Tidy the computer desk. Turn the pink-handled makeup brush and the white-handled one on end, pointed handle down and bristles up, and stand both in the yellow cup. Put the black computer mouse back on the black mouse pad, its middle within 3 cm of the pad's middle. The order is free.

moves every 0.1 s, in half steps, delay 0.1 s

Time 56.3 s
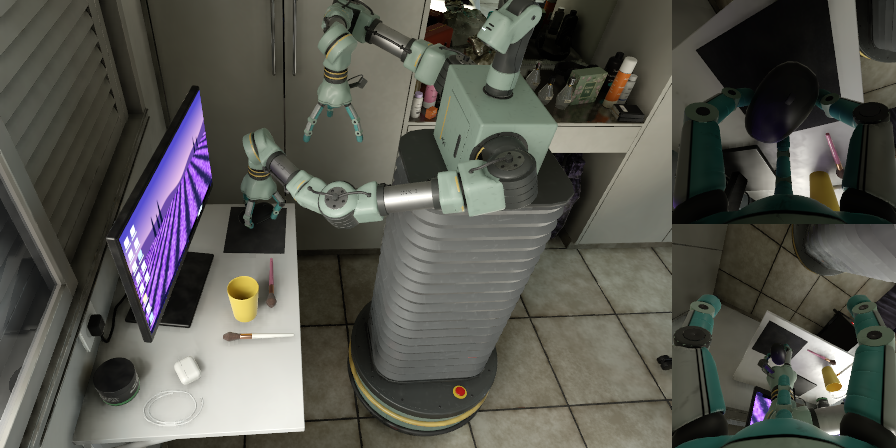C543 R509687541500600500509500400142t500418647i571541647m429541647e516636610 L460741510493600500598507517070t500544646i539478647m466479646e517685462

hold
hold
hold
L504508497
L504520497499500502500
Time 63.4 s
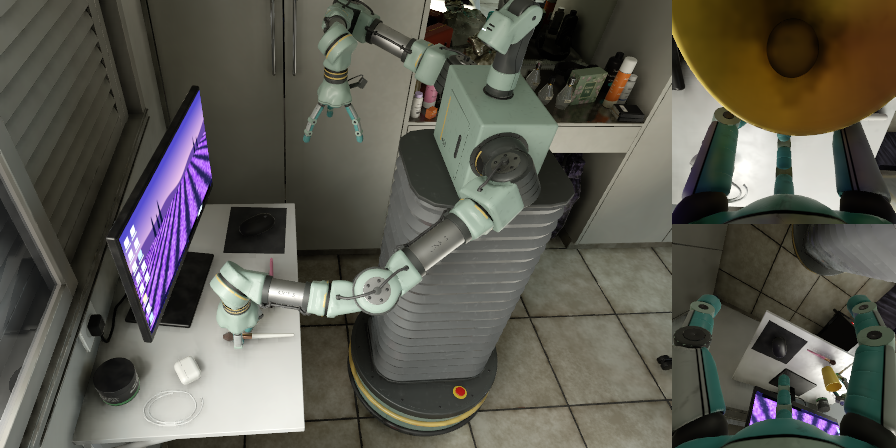C543 R509686541500600500509500400142t500418647i571541647m429541647e516636610 L460752420495598518582493557022t500518647i516491647m483491647e533692408

L502498501t500495500i495503500m505503500
Lt500495500i495503500m505503500
L504500502t500495499i494503499m501500499
Lt500494500i494503499
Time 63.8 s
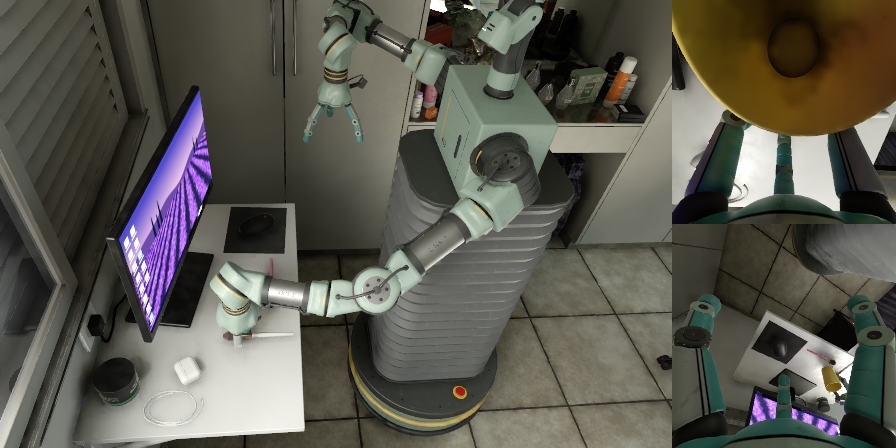C543 R509686541500600500509500400142t500418647i571541647m429541647e516636610 L459752420495598518582493557012t500513647i513494648m487493648e533692408

Lt500494500i493503499
Lt500494499i494502499
Lt500497499i497500499m502501499
Lt500495497i494502496m507504497
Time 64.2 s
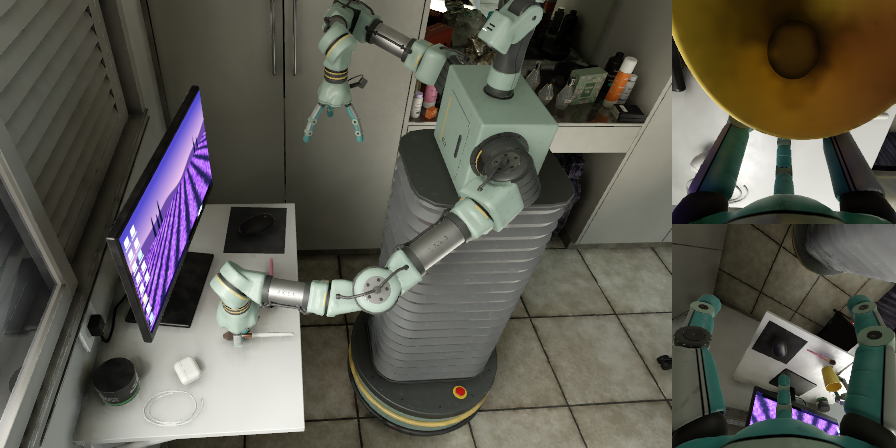C543 R509686541500600500509500400142t500418647i571541647m429541647e516636610 L459752421495598518582493557008t500509648i508496648m485491647e533692408

Lt500494496i492503495m509505496
hold
Lt500494497i493503496m509505496
L504494495
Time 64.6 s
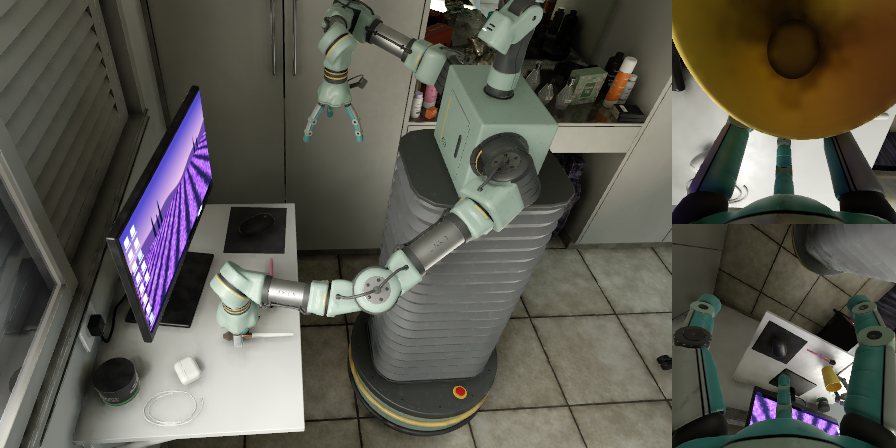C543 R509687541500600500509500400142t500418647i571541647m429541647e516636610 L459752420495598518582493557006t500508646i507497646m486492647e533692408

L506484492
L506468487499500502500
L507448486499500506500
L505428489500500513500
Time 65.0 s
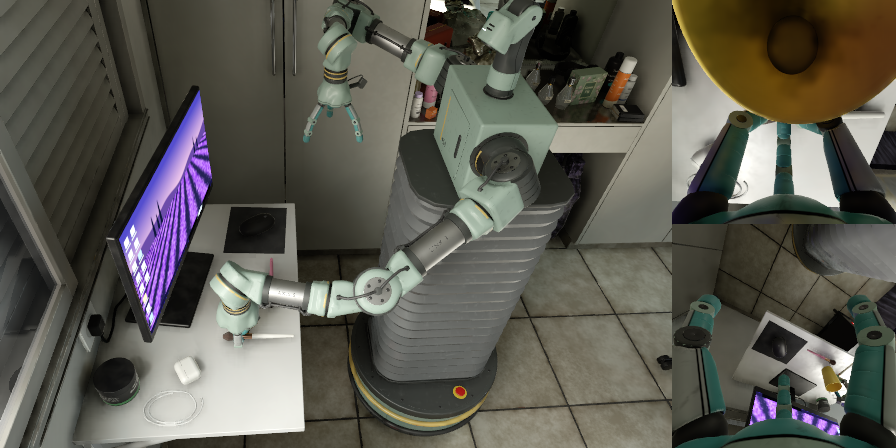C543 R509687541500600500509500400142t500418647i571541647m429541647e516636610 L460750419495598518582494557004t500507646i507497646m487492647e534692407

L504414491500500522500
L503402499502500532500
L500392504503500539500
L497386510504500546500
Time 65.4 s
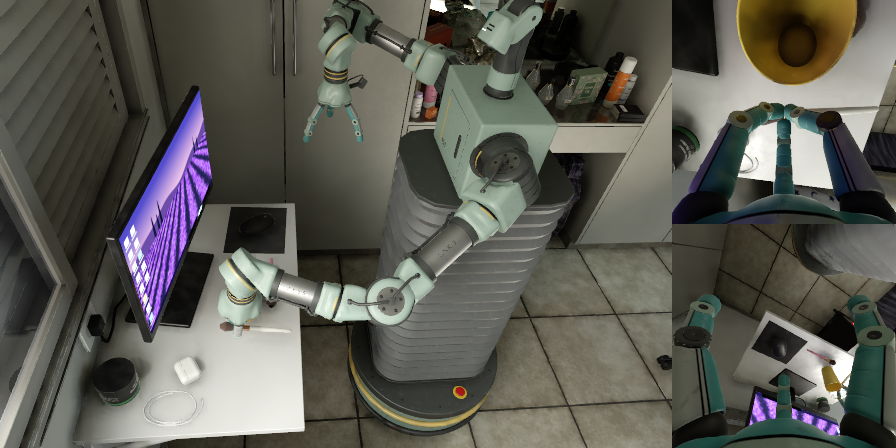C543 R509686541500600500509500400142t500418647i571541647m429541647e516636610 L459738418483597518582504557004t500507646i507497646m487492647e538690400

L494384513503500548500
L490390515504498551500
L487396518504498551500
L484408519504500551500e532520484
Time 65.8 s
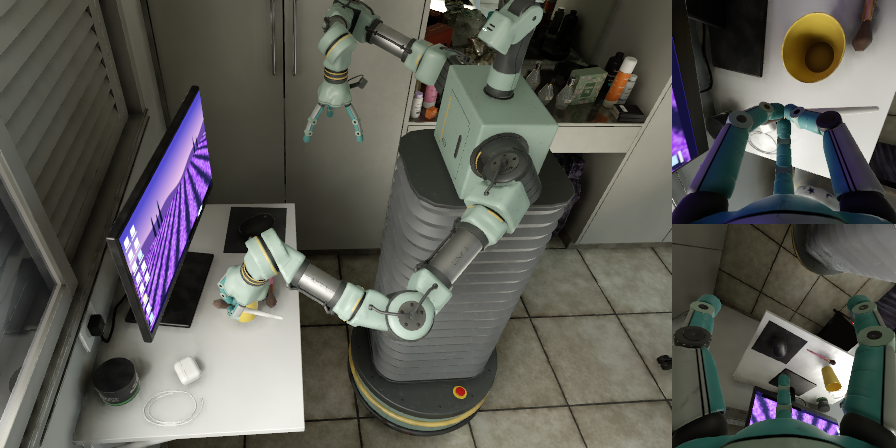C543 R509686541500600500509500400142t500418647i571541647m429541647e516636610 L457720420458589520578524558004t500507646i507497646m487492647e546689391

L483416521504500551500
L482426523503500553500
L480434524503500553500
L480446524503500553500
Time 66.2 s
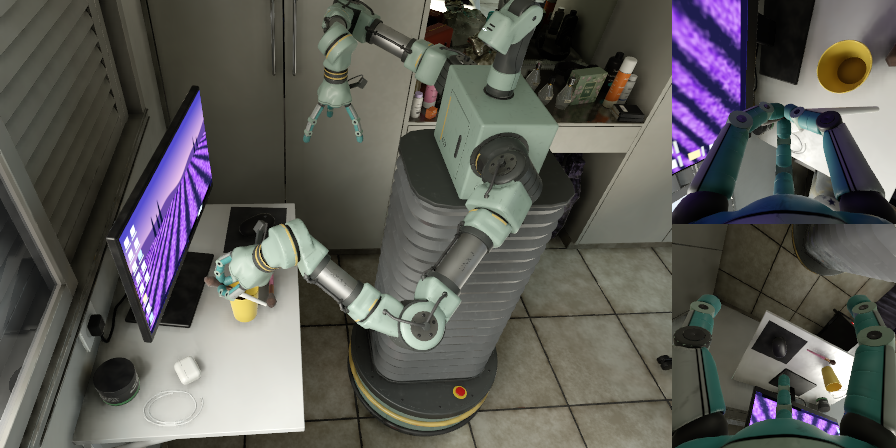C543 R509686541500600500509500400142t500418647i571541647m429541647e516636610 L454707423436574521569543559004t500507646i507497646m487493647e551692389

L480458524502500550500
L481468522503498548500
L481478522503498548500
L481486520502500546500
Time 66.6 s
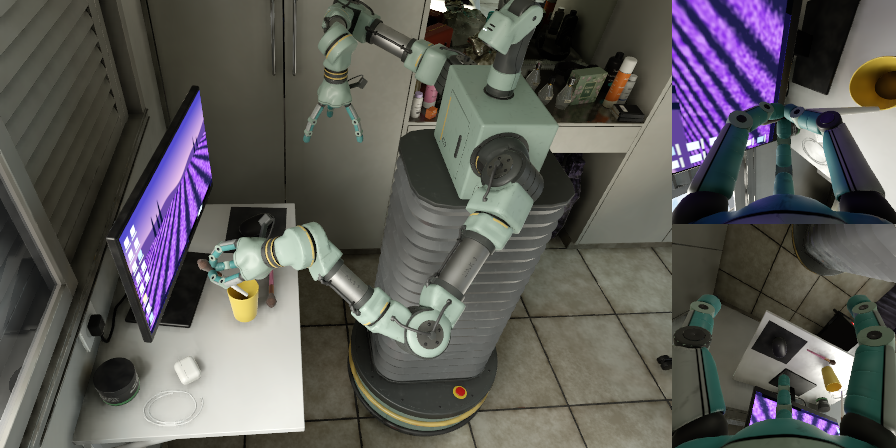C543 R509686541500600500509500400142t500418647i571541647m429541647e516636610 L449700426419554522555559560004t500507646i507497646m487493647e556699390

L485492517502500541500
L489494513502500532500
hold
hold
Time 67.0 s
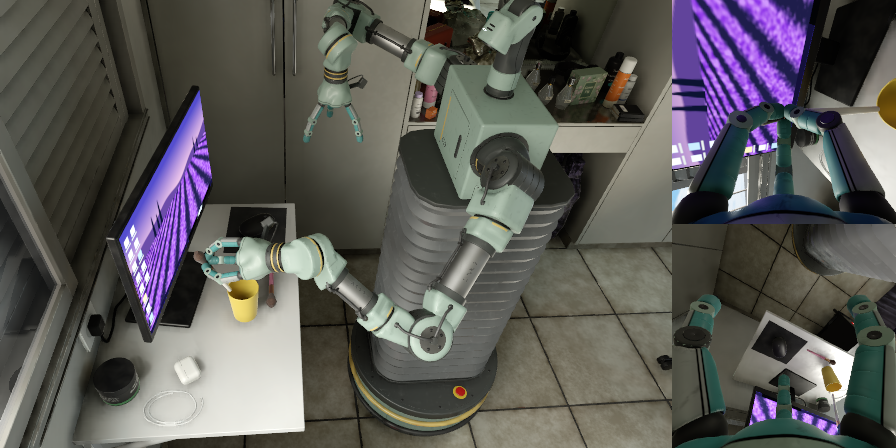C543 R509687541500600500509500400142t500418647i571541647m429541647e516636610 L446699429409535523541568561004t500507646i507497646m487493647e560708394

hold
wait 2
L508506502501500498500
L513514504502500496500
L520530505503500493500
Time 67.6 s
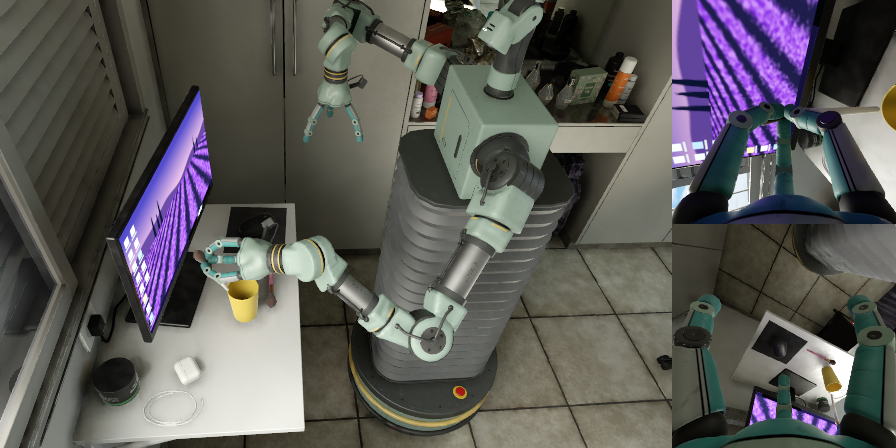C543 R509686541500600500509500400142t500418647i571541647m429541647e516636610 L446699429408533523540568561004t500507646i507497646m487493647e561710395

L525544508503500493500
L526556510
L527564513502500496500
L526568515
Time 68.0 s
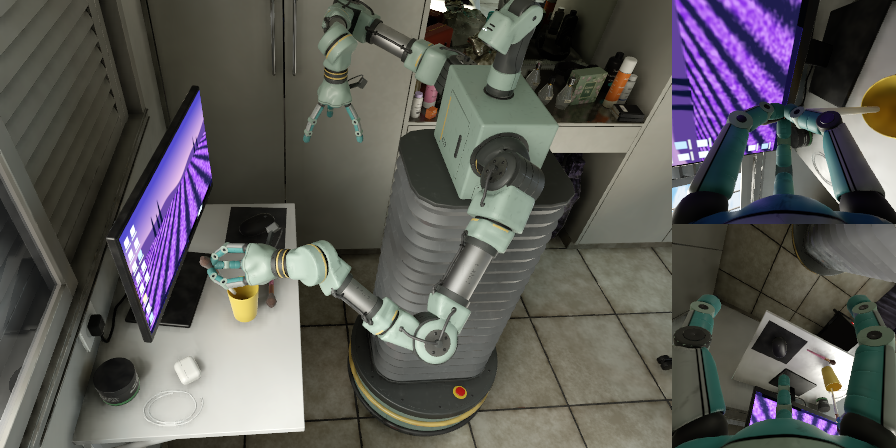C543 R509686541500600500509500400142t500418647i571541647m429541647e516636610 L449705430409536523542566562004t500507646i507497646m487493647e564712395

L526570515
L523564513
L521556512
L515544510
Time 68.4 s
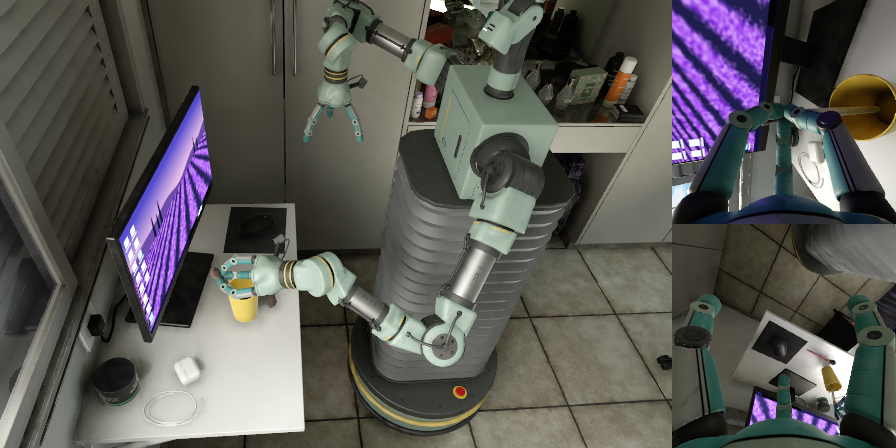C543 R509686541500600500509500400142t500418647i571541647m429541647e516636610 L453716432410536524543565563004t500507646i507497646m487493647e570718397

L514534509
L511524505t500500499i498500499m504502498
L507516503t500509500i507495500m498499499
L505508503t500515501i512492501m494496500
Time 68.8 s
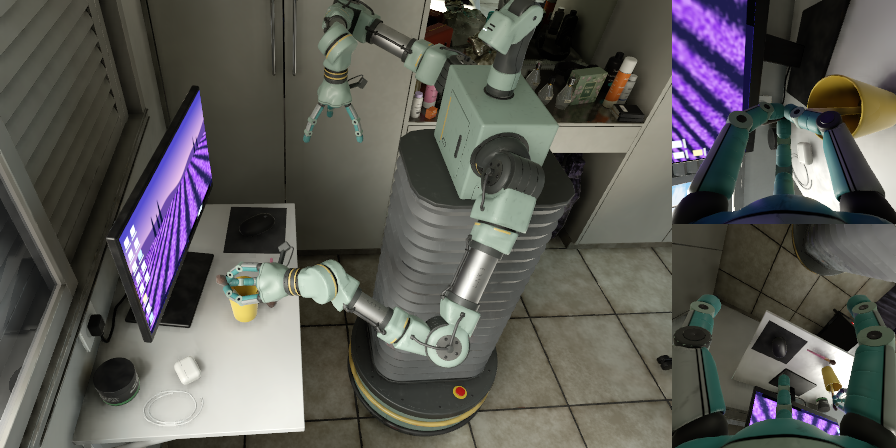C543 R509686541500600500509500400142t500418647i571541647m429541647e516636610 L455723433410536524543565563004t500507646i507497646m487492647e573721399

Lt500514501i513491501m493496501
Li509494501m494497501
hold
Li501499500
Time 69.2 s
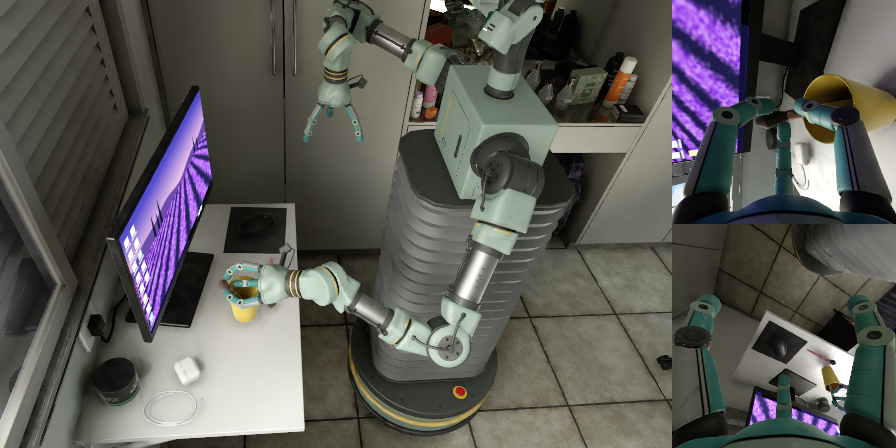C543 R509686541500600500509500400142t500418647i571541647m429541647e516636610 L456724433410536524543565563028t500522647i519489647m481489647e574721399

hold
R499498488499502502500t500508500i493496500m507496500 L503494499t500507500i506497500m493496500
R491500469497504501500t500512500i490494500m510494500 L503490495t500509500i508496500m492495500
R483502443496508503500t500511500i490494500m510494500 L507486490
R475504423496510503500t500509499i491495499m509495499 L511480486i504498500
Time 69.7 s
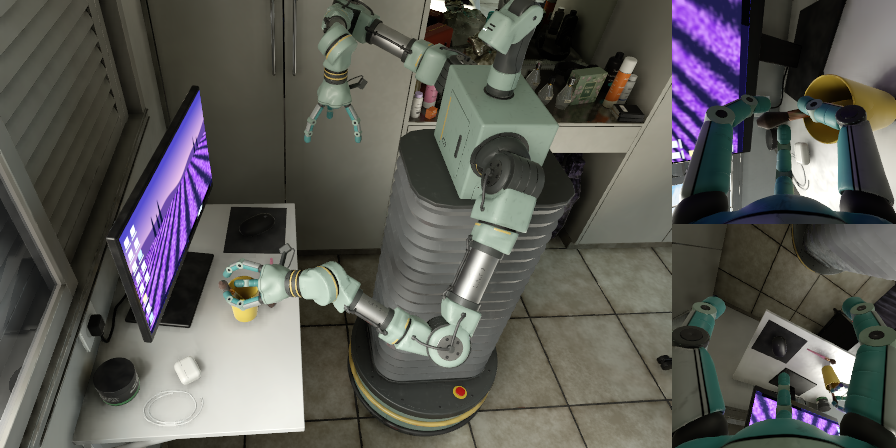C543 R508687540500600500509500400133t500425647i565537647m435537647e516636609 L456724433410536524543565563040t500528647i524486647m476486647e574721399

R469508407496512505500t500506500i491495500m509495500 L521476484
R466514397494514504500t500505500i491495500m509495500 L532470484
R464518391493516505500t500505500i490494500m510494500 L547462485
R463522389493516505500t500507500i490494500m510494500 L560452482
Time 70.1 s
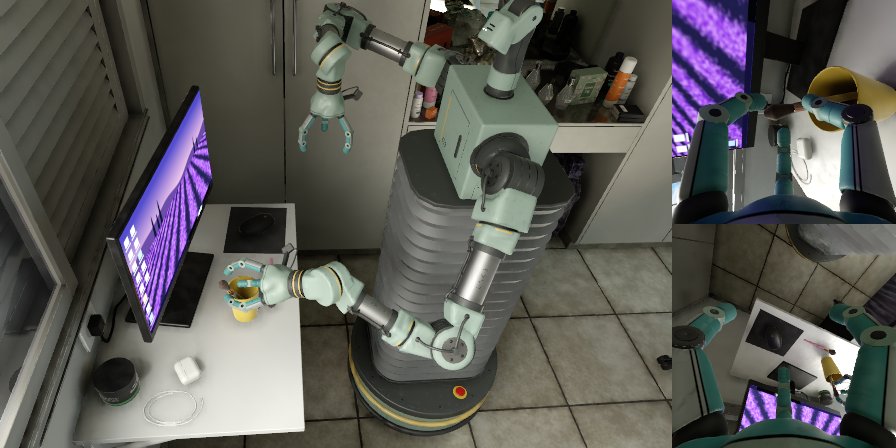C543 R504688526498600498503498400110t500435647i554531647m446531647e509637597 L458721431410536524543565563048t500532647i528484647m472484647e575720396

R464526391493514505500t500508500i490494500m510494500 L572446479
R466528397493514505500t500508500i490494500m510494500 L581440475
R468532400494514504500t500508500i490494500m510494500 L589440472
R467534402493514505500t500508500i490494500m510494500 L596436467
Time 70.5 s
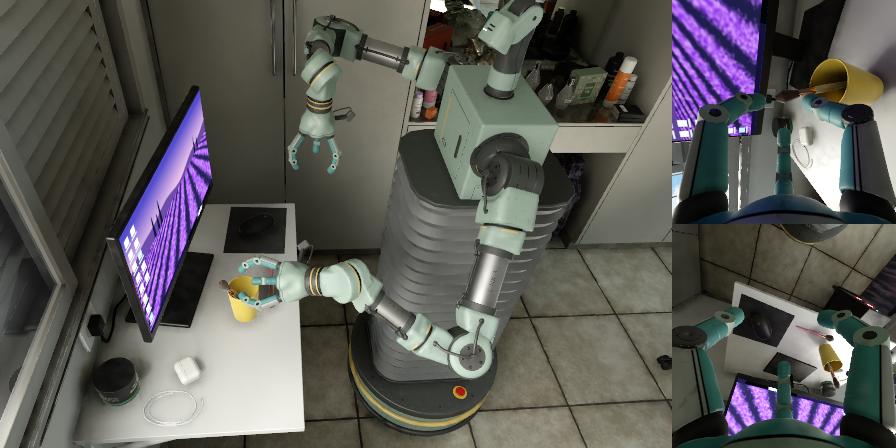C543 R497692509496600495495494400086t500444647i542524647m458524647e504641582 L468714427410536523543565563048t500532647i528484647m472484647e583716390

R467538402494514504500t500509500i489494500m511494500 L602436463e585440439
R467538407493514505500t500511500i491495500m509495500 L607438458500500500500
R468540409493514505500t500512500i495497500m505497500 L607444458
R470542410493514505500t500512500i497498500m503498500 L601450460
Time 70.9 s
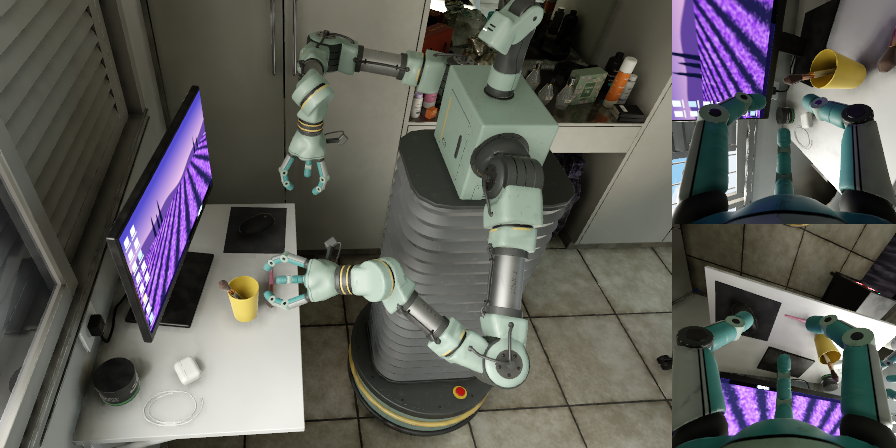C543 R492698493493599492487491401061t500455647i530517647m470517647e501646568 L483704421410536523542565563048t500532647i528484647m472484647e596707380

R470546410493512505500t500502499i498499499m502499499 L590456466
R469548412494514504500t500503499i493496498m507496498 L575464474
R471548417496514505500t500504500i499500500m501500500 L553474481
R473548423496514505500t500504500 L531484491
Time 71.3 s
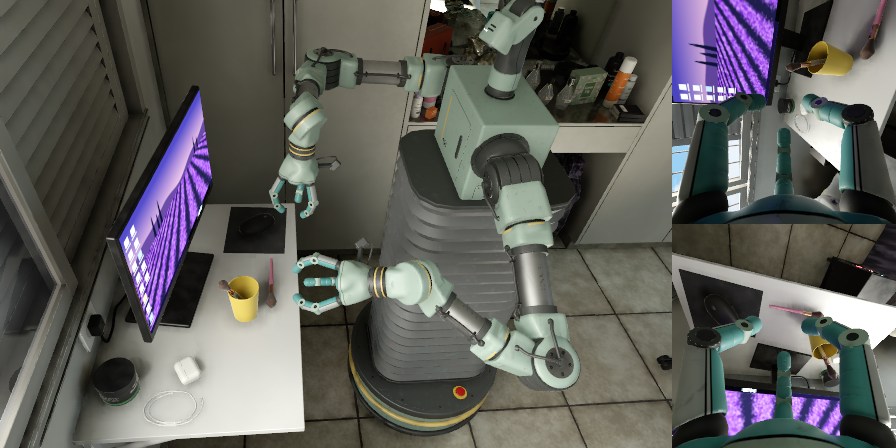C543 R487705479491599490480488403049t500463646i526515646m474515646e501651555 L498697415410536523543565563048t500532647i528484647m472484647e612695373

R477548429495512506500t500504501
R479550434493512505500t500502499i498498499m503498499
R480548439493512505500t500502500i501500500m499500500
R481548447494512504500
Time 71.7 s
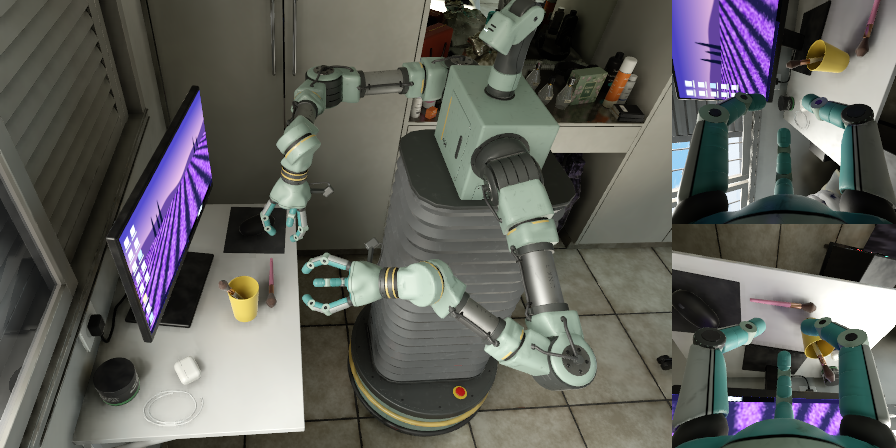C543 R482713466488599488474485405045t500468647i526515646m474515646e503657543 L501696413410536523543565563048t500532647i528484647m472484647e617693373

R483546452494512504500
R487548458494514504500
R490548462493512505500
R490548466496512505500
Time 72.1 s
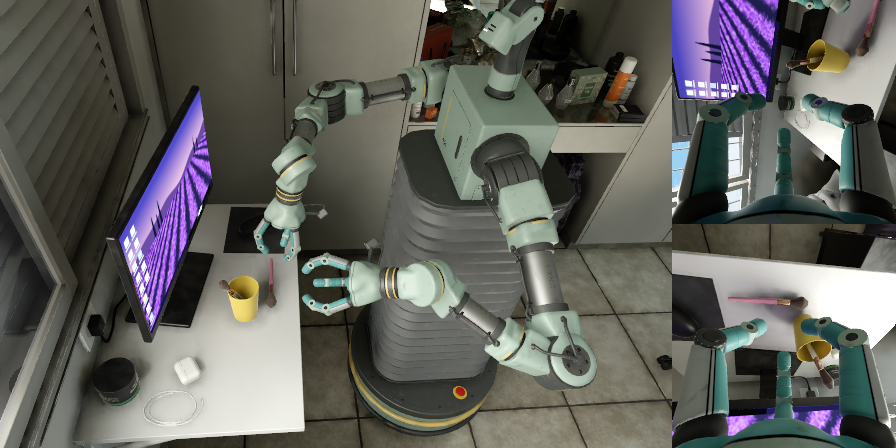C543 R479721458485598486467482407045t500469646i526515646m474515646e505663535 L501696413410536523543565563048t500532647i528484647m472484647e617693373

R493546474496510505500
R494544480496508503500
R497540488
R498534490
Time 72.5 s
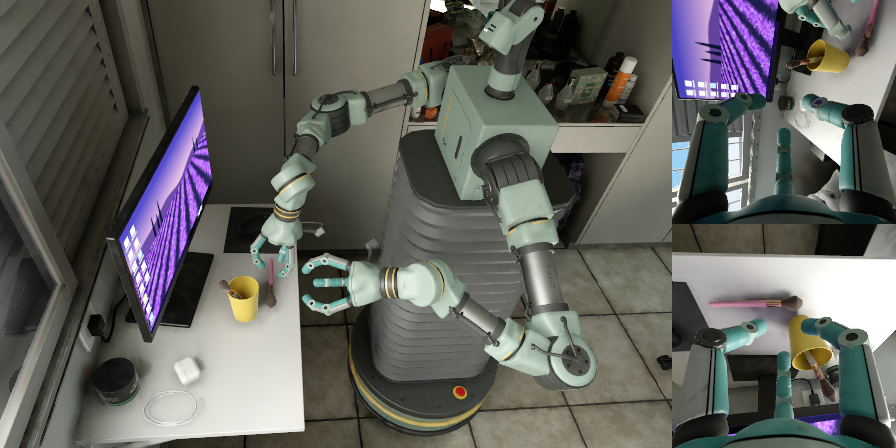C543 R477729453482597485462479410045t500469646i527515646m473515646e508669530 L501696413410536523543565563048t500532647i528484647m472484647e617693373

R500524496
hold
R502504501499500502500
hold
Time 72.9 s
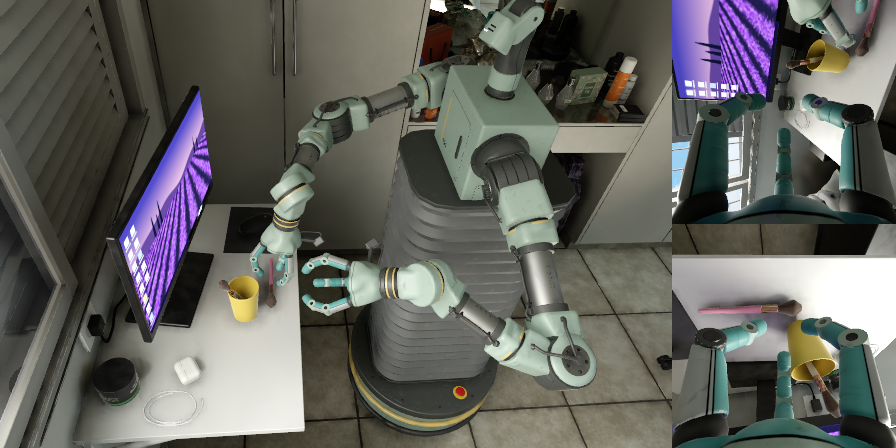C543 R477734451482597484462478410045t500469646i527515646m473515646e509672528 L501696413410536523543565563048t500532647i528484647m472484647e617693373

hold
hold
R503510504t500503500i498499500m502499500
R505526504t500503499i496498499m504498499
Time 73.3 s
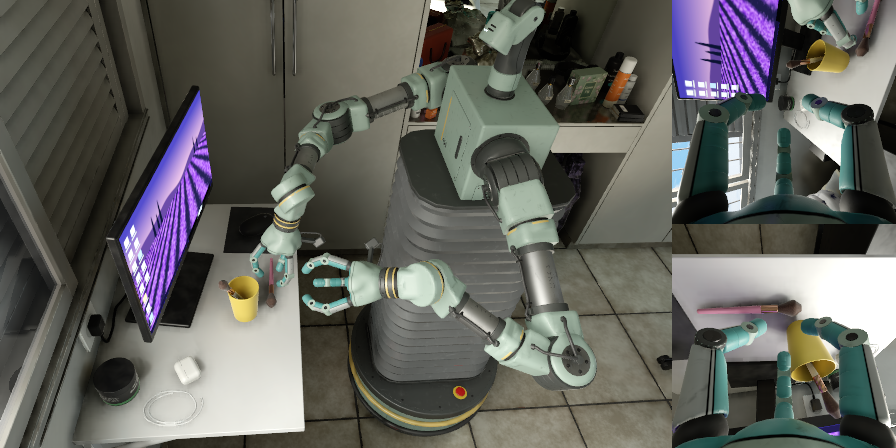C543 R477734451481597484462478410045t500469646i527515646m473515646e509672528 L501696413410536523543565563048t500532647i528484647m472484647e617693373

R504548506t500502500i498499500m502499500
R505562507502498501500t500502499i497498499m503498499
R504566506t500500501i500500501m500500501
R505562504t500502500i497498499m503498499
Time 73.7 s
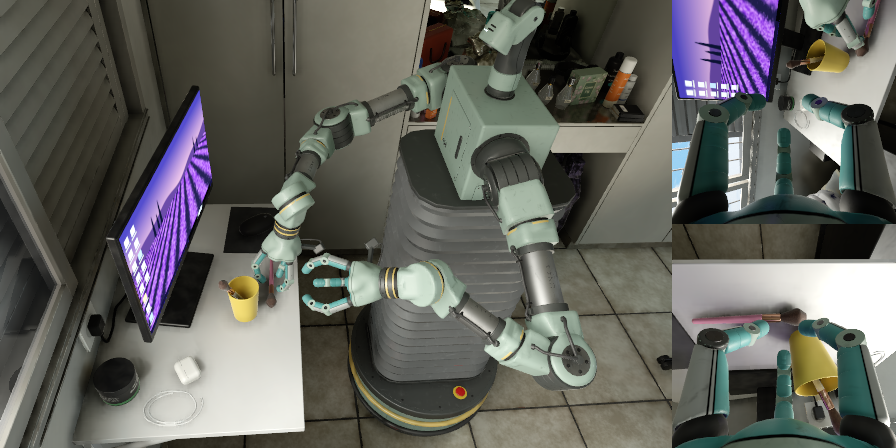C543 R477742452482597485462478410039t500472646i524513646m476513646e510676528 L501696413410536523543565563048t500532647i528484647m472484647e617693373

R503550504t500501501i498499501m502499501
R503540504t500504500i496498500m504498500
R503526504t500504501
R503516504t500505500i496498500m504498500
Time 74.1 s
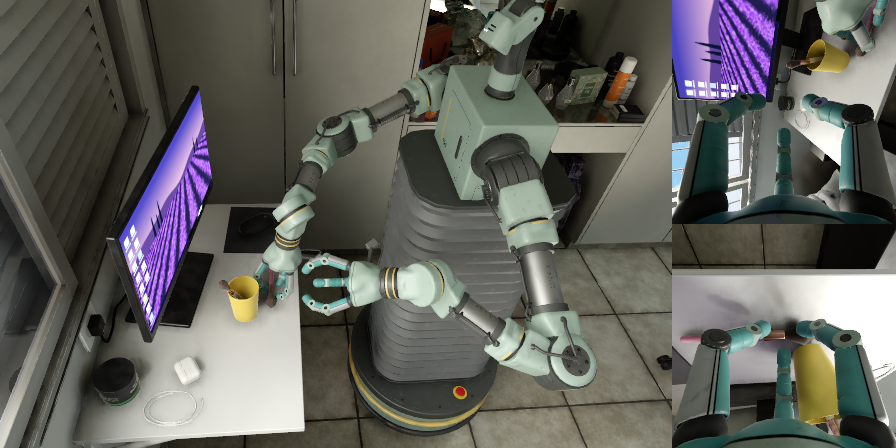C543 R477750452481597485462479410033t500475647i521512647m479512647e513682526 L501696413410536523543565563048t500532647i528484647m472484647e617693373

Rt500505500i496498500m504498500
R501502503t500506500i496498500m504498500
Rt500505500i496498500m504498500
R501500503t500505500i496498500m504498500
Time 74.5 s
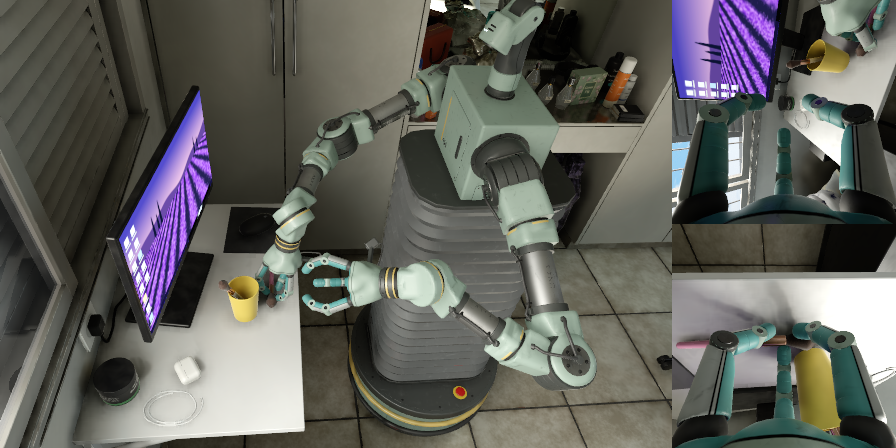C543 R477752452481597485463479410023t500481647i517510646m483510646e513683526 L501696413410536523543565563048t500532647i528484647m472484647e617693373

R504500502t500505500i496498500m504497500
R504500502t500505500i496497500m504497500
R504500502t500505500i496497500m500499500
Rt500506500i495497500
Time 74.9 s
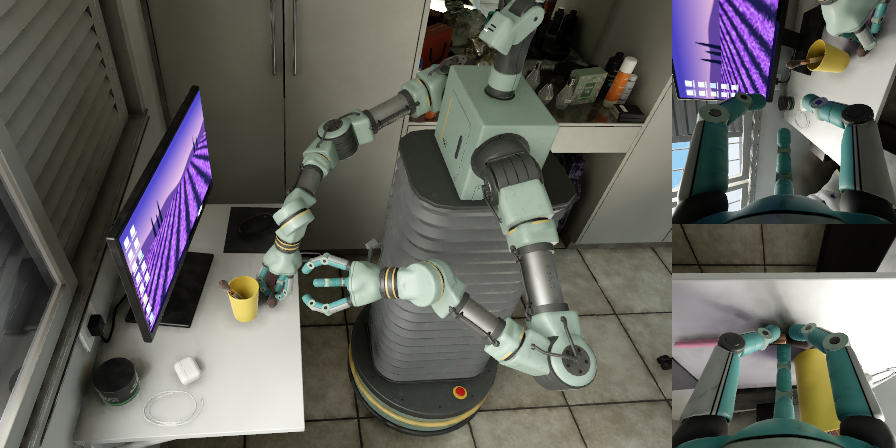C543 R477752452481597485463479410014t500486647i513507647m486508647e513683526 L501696413410536523543565563048t500532647i528484647m472484647e617693373

Rt500506500i495498500
R501500503t500507499i495498499m501500499
Rt500506499i495497500
Ri495497500
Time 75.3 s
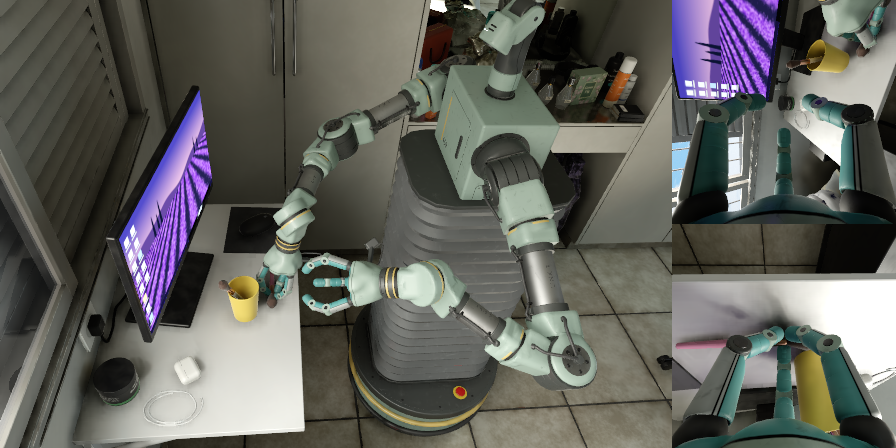C543 R477753452481597485463479410008t500492648i508505647m484510647e513683526 L501696413410536523543565563048t500532647i528484647m472484647e617693373

Rt500504498i498499499m503497499
Rt500507496i494497495m507495496
R501494503t500510494i490495492m512492494
R501484503i489494493m512492494
R503466504496500500500t500510495
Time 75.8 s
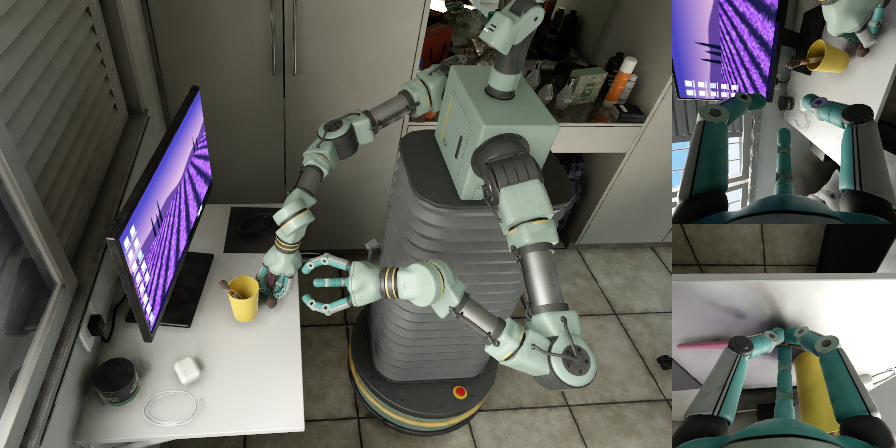C543 R477753452481597485463479410004t500494647i506504646m485510646e514683526 L501696413410536523543565563048t500532647i528484647m472484647e617693373

R503446504489498499500t500508496i491495495
R503428504482496500500t500505497i495497497m506495497
R501416503473494500500
R501412503466494501500
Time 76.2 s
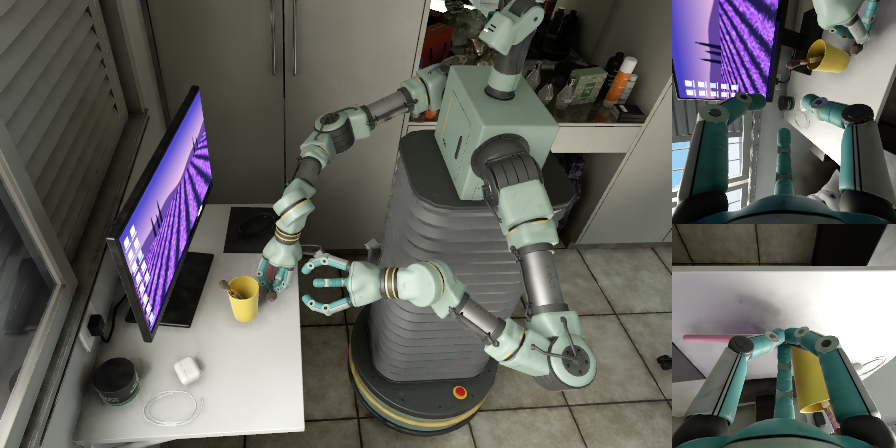C543 R477745452481596479463474411004t500494646i506504646m487508646e511681530 L501696413410536523543565563048t500532647i528484647m472484647e617693373

R501410503459492502500m506496497
R500410500455492501500
R501410498453490502500
R500412496451492501500
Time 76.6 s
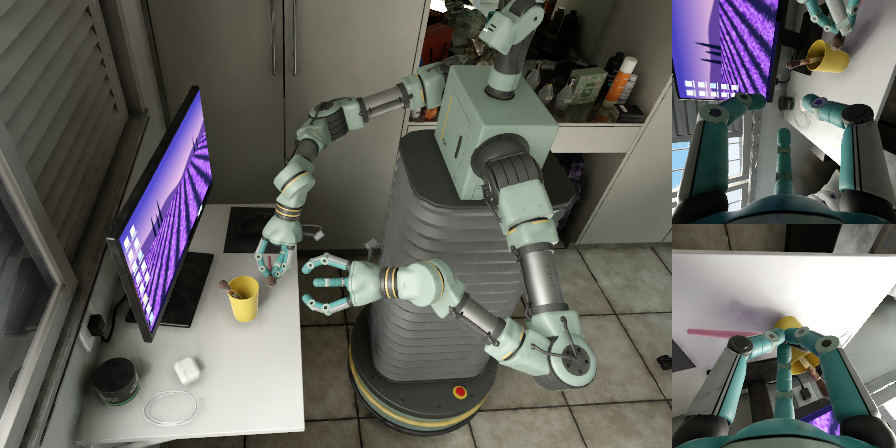C543 R477731451482589459467455417003t500494646i506504646m487508646e507681542 L501696413410536523543565563048t500532647i528484647m472484647e617693373

R500418496451490501500
R499424493453492502500
R499430493455490501500
R498434490453492502500
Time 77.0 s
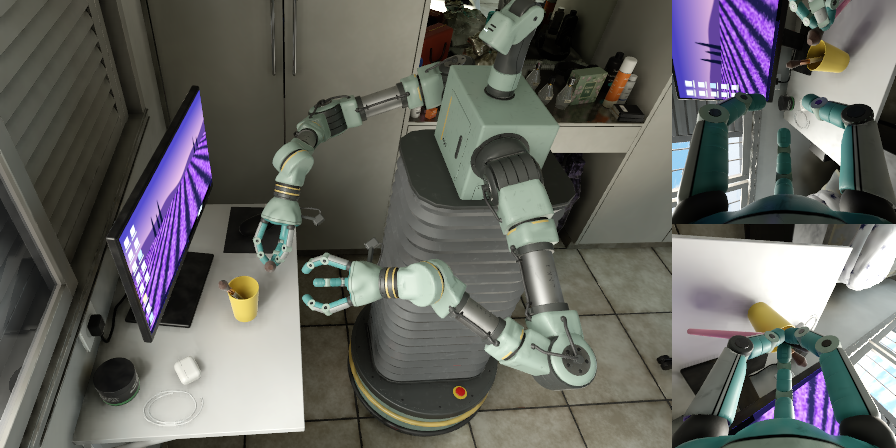C543 R477719449484576437471435430003t500494646i506504646m487508646e507685552 L501696413410536523543565563048t500532647i528484647m472484647e617693373

R499438488453490502500
R499442488451490501500
R499446488453490502500
R497452488451492501500
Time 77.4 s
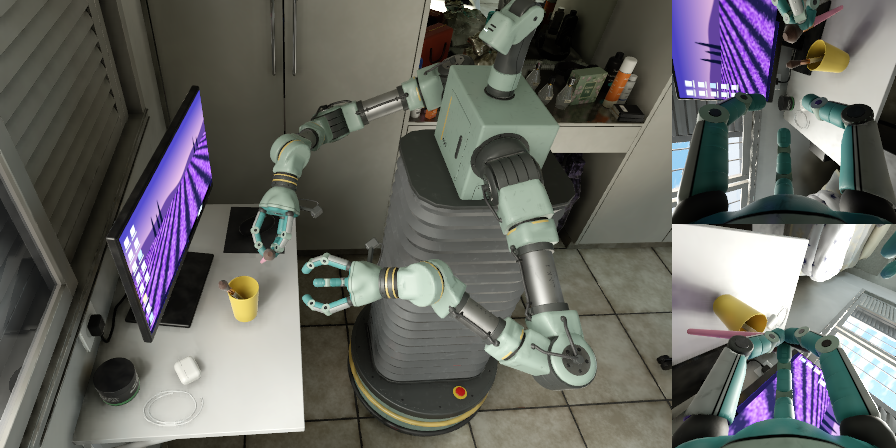C543 R476709446488557419475419447003t500494646i506504646m487508646e509692557 L501696413410536523543565563048t500532647i528484647m472484647e617693373

R497458488450492502500
R496466485450492502500
R498470486453492502500
R498476486453492502500
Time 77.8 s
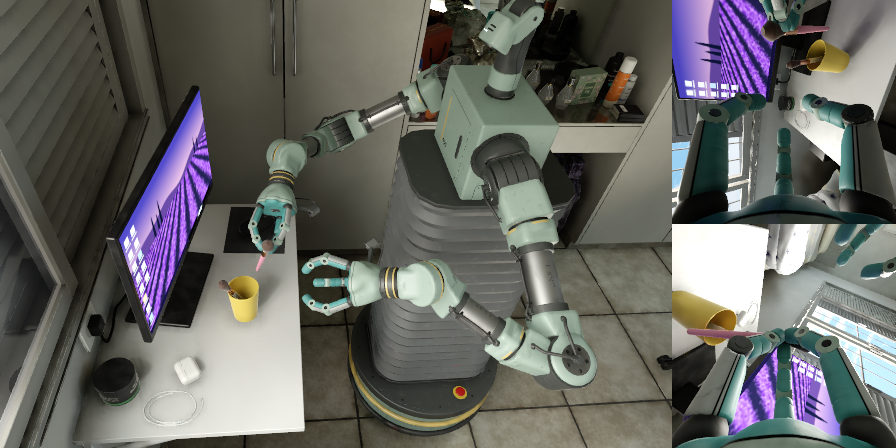C543 R476702444492534406478408468003t500494646i506504646m487508646e514701558 L501696413410536523543565563048t500532647i528484647m472484647e617693373

R498482486455492501500
R498488486455492501500
R498492486457492501500
R499496488459494502500
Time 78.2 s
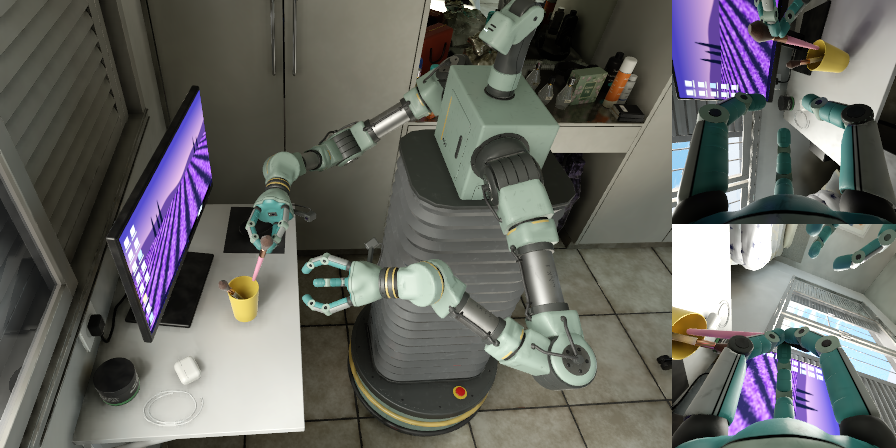C543 R475699441496511401479403490003t500494646i506504646m487508646e520709553 L501696413410536523543565563048t500532647i528484647m472484647e617693373

R500498491466494501500
R501498494475496501500
hold
R502496501493500501500
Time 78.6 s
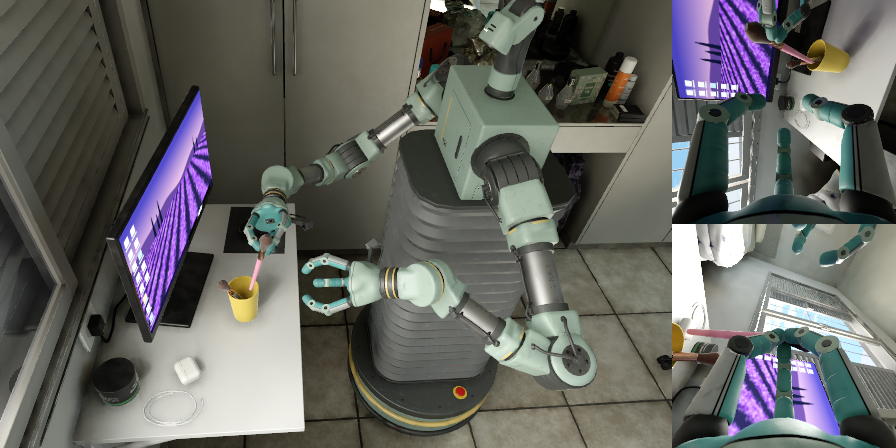C543 R475698439500493400479402507003t500494646i506504646m487508646e525714547 L501696413410536523543565563048t500532647i528484647m472484647e617693373

hold
R503496504
hold
R503496504
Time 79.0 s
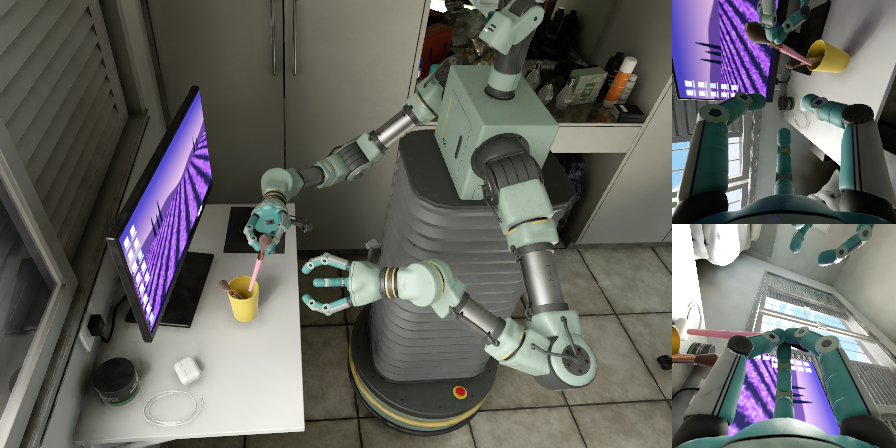C543 R475698439499491400479403509003t500494646i506504646m487508646e526715545 L501696413410536523543565563048t500532647i528484647m472484647e617693373

R501496512503500499500
R500498522508502497500
R497504530511502496500
R493514532511502496500
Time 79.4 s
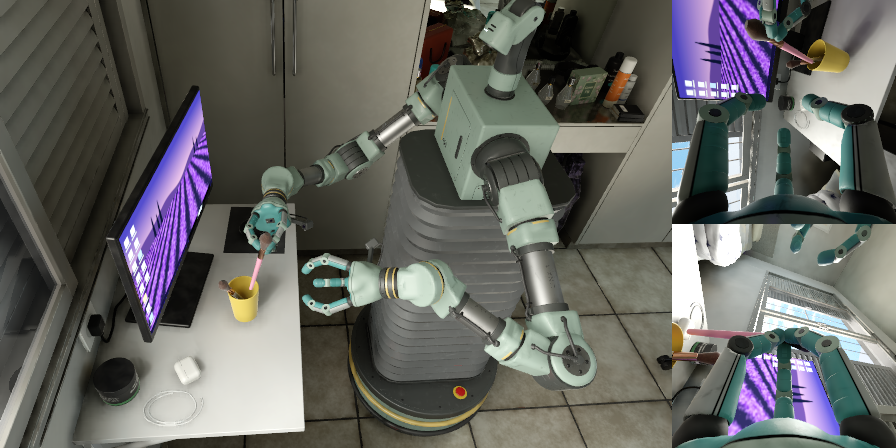C543 R475698440499493400478403507003t500494646i506504646m487508646e526715547 L501696413410536523543565563048t500532647i528484647m472484647e617693373

R493528523
R492544512
R490558502
R488566497
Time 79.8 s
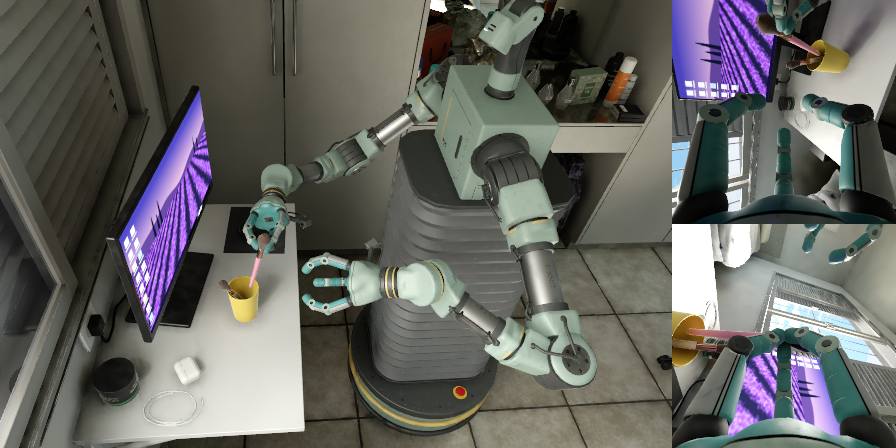C543 R473704444498497400477403503003t500494646i506504646m487508646e525715550 L501696413410536523543565563048t500532647i528484647m472484647e617693373

R488568497
R487568498
R490560497
R491554500
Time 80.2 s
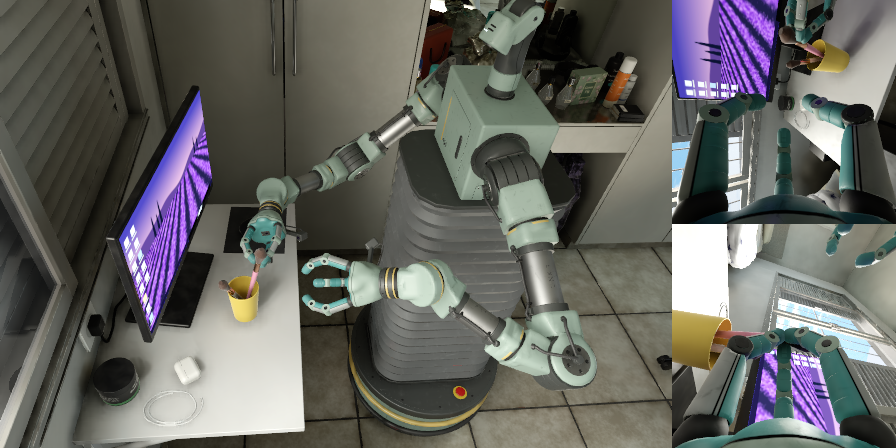C543 R471714443498497400477403503003t500494646i506504646m487508646e527716547 L501696413410536523543565563048t500532647i528484647m472484647e617693373

R494542499
R496534500
R497522501t500500499i499499498m503498498
R499514502t500490500i507504500m497501500
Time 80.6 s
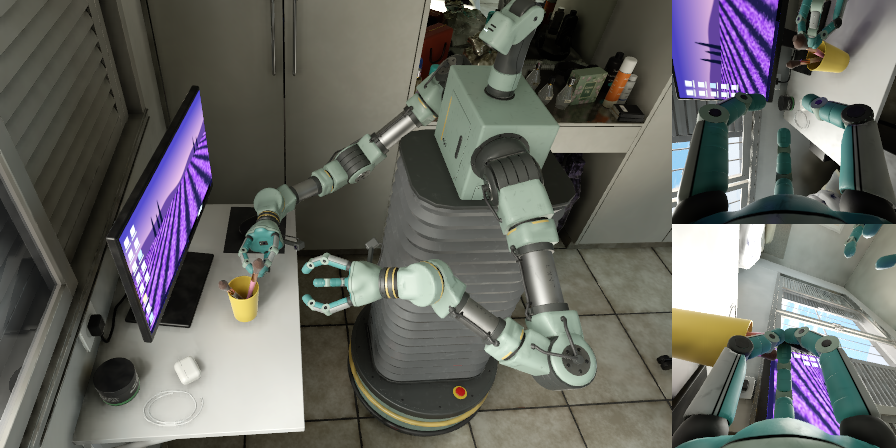C543 R469722442498497400477403503003t500494646i506504646m487508646e527716543 L501696413410536523543565563048t500532647i528484647m472484647e617693373

R502506501t500484501i513507501m494503501
Rt500485500i512508501m493504501
Rt500491500
Ri504502500m498502500
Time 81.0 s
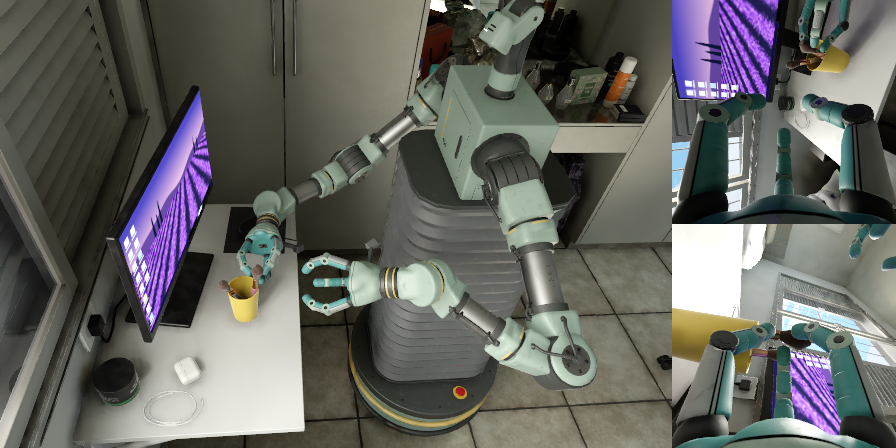C543 R469724442498497400477403503026t500478647i517510646m481511647e527715542 L501696413410536523543565563048t500532647i528484647m472484647e617693373

R501496503
hold
hold
hold
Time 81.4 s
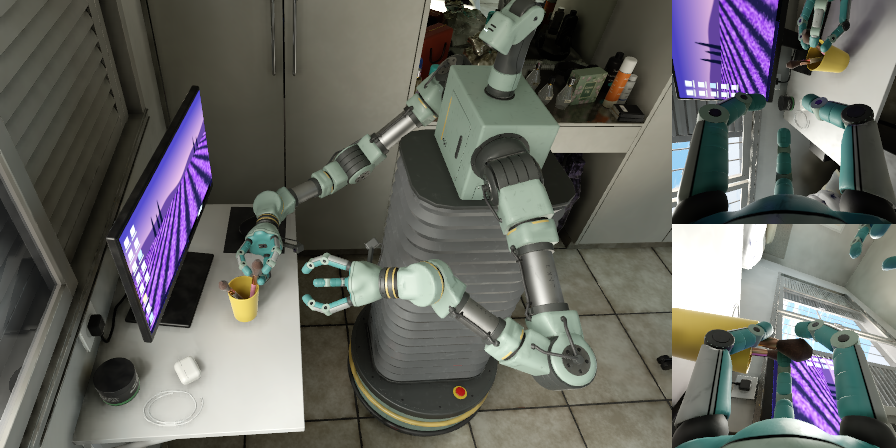C543 R469724442498497400477403503030t500477646i520511646m480512647e527715542 L501696413410536523543565563048t500532647i528484647m472484647e617693373

hold
hold
R505492503t500491500i508505500m492504500
R507488503t500483500i515509500m485508500
R509484504t500476500i521512500m479512500
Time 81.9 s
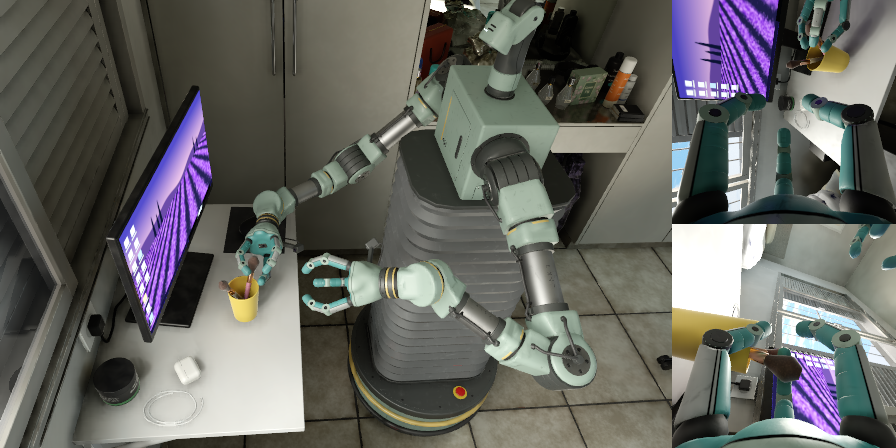C543 R469723442498497400477403503038t500472647i523513646m477513647e527715542 L501696413410536523543565563048t500532647i528484647m472484647e617693373

R510482503t500474500i524514500m476514500
R510480503t500476500i522513500m477513500
R512478503
R512478503
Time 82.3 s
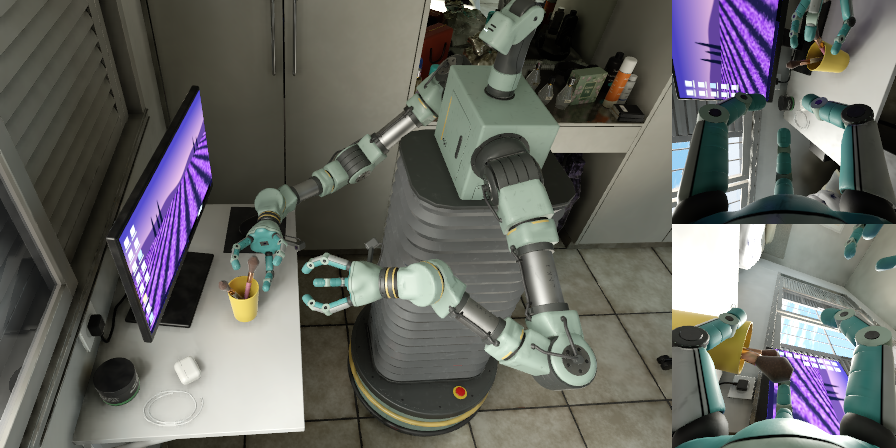C543 R470721442498497400477403503099t500442647i549528647m451529647e527716543 L501696413410536523543565563048t500532647i528484647m472484647e617693373

R512478503
R511478505
R510480507
R509482513
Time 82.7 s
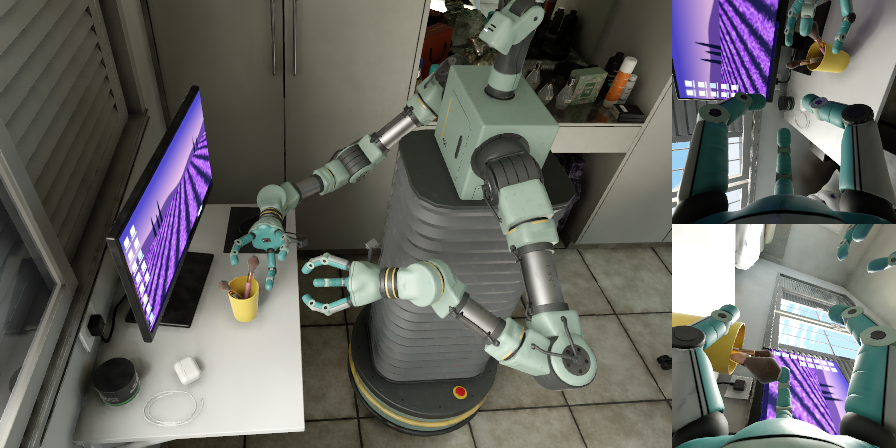C543 R471718442498497400477403503109t500437647i554531647m446531647e528717545 L501696413410536523543565563048t500532647i528484647m472484647e617693373

R510486520
R510490529
R511492537
R514492545
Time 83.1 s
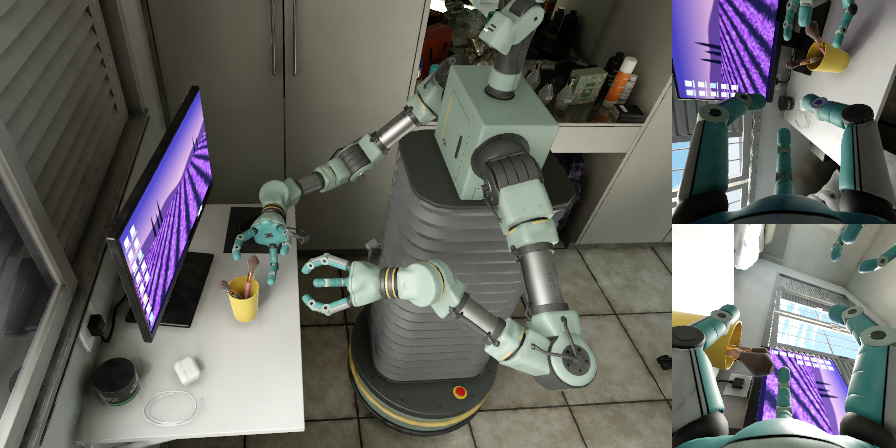C543 R473717445498497400477403503109t500437647i554531647m446531647e528718549 L501696413410536523543565563048t500532647i528484647m472484647e617693373

R514492553
R516488563
R517482575
R521472581
